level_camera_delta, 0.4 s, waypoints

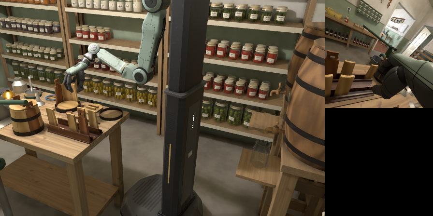R -499 603 1413, -7 98 -21, -82 -18 -55, 25, tips 19 35 149, 31 78 150, 8 78 150, -13 48 79. Base. Camera 837, 1 45 89, 100 -3 0

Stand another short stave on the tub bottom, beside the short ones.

R599539396518446502499t500500500m500500500r500500499 B500500500
